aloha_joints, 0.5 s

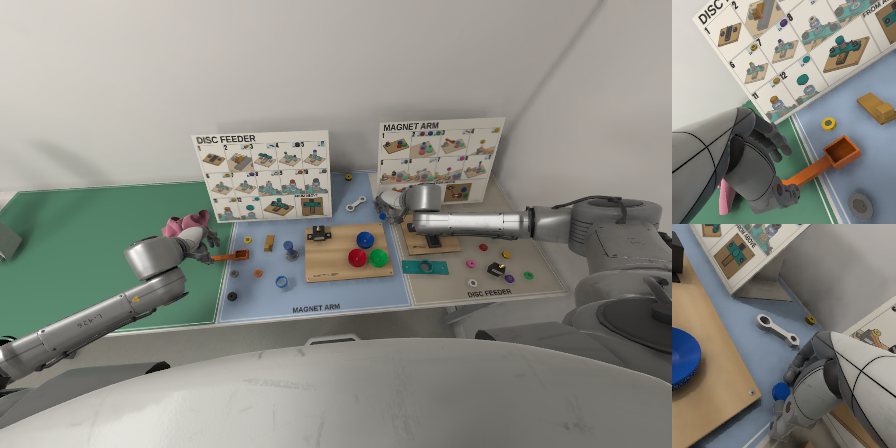R joints 41 58 -80 105 20 -35 58, 588 -223 3, 0 0 -100, 87 50 0, 15, tips 16 29 122, 18 73 123, 7 47 81, -11 44 71. L joints 2 67 -45 128 8 -60 73, 465 353 53, 0 0 -100, -100 -7 0, 39, tips 14 -24 134, 25 -78 135, 6 -79 135, -11 -44 71. Torso joints 808. Base. Head -5 57. Camera 124 -5 693, 54 -5 -84, -9 -100 0
[0.041, 1.161, -0.780, 2.227, 0.141, -1.045, 1.269, 0.37, 0.014, -0.024, 0.134, 0.025, -0.078, 0.135, 0.006, -0.079, 0.135, -0.011, -0.044, 0.071, 0.709, 1.011, -1.401, 1.828, 0.357, -0.605, 1.007, 0.14, 0.016, 0.029, 0.122, 0.018, 0.073, 0.123, 0.007, 0.047, 0.081, -0.011, 0.044, 0.071, 0.808, 0.000, 0.000, 0.000, -0.087, 0.994]

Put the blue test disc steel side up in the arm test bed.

[0.041, 1.162, -0.780, 2.228, 0.141, -1.046, 1.269, 0.38, 0.014, -0.023, 0.134, 0.025, -0.079, 0.135, 0.006, -0.079, 0.135, -0.010, -0.044, 0.072, 0.708, 1.009, -1.404, 1.825, 0.359, -0.606, 1.006, 0.00, 0.017, 0.037, 0.121, 0.018, 0.067, 0.122, 0.007, 0.047, 0.078, -0.011, 0.044, 0.069, 0.808, 0.000, 0.000, 0.000, -0.087, 0.994]
